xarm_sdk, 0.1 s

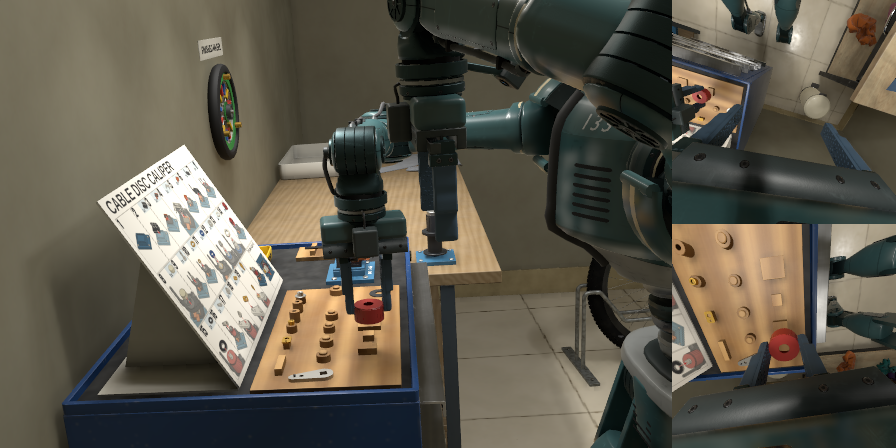R 398 -43 85, 0 0 -100, -100 -4 0, 39. L 326 184 263, 0 0 -100, 0 100 0, 110. Base. Camera 419 953 466, 1 -97 -26, -100 1 -8
right.set_servo_cartesian([397.7, -42.6, 85.3, 180.0, 0.2, -87.6])
right.set_gripper_position(298)
left.set_servo_cartesian([325.7, 183.9, 263.0, -180.0, 0.1, -180.0])
left.set_gripper_position(850)
base.move(0.0, 0.0, 0.0)

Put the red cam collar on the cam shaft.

right.set_servo_cartesian([400.9, -105.6, 94.4, 180.0, 0.1, -71.9])
right.set_gripper_position(221)
left.set_servo_cartesian([325.9, 183.6, 263.4, -180.0, 0.1, -180.0])
